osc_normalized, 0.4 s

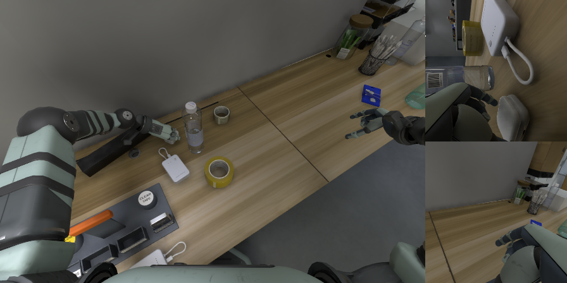R 474 -402 983, 28 50 -82, 86 -50 -1, 48, tips 12 -2 105, 12 81 105, 5 37 62, -9 34 55. L 592 171 777, 53 -23 -82, 41 91 0, 43, tips 13 -1 105, 13 -77 106, 5 -37 62, -8 -33 55. Base. Head 0 56. Camera 126 -1 1423, 56 0 -83, 0 -100 0

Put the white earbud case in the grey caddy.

[0.000, 0.000, 0.000, 0.000, 0.000, 0.000, -0.18, 0.000, 0.000, 0.000, 0.000, 0.000, 0.000, 0.000, 0.000, 0.000, 0.000, 0.000, 0.000, 0.014, -0.005, -0.040, -0.003, 0.002, 0.004, -0.07, 0.000, 0.000, 0.000, 0.000, 0.000, 0.000, 0.000, 0.000, 0.000, 0.000, 0.000, 0.000, 0.000, 0.000, 0.000, 0.000, 0.000]
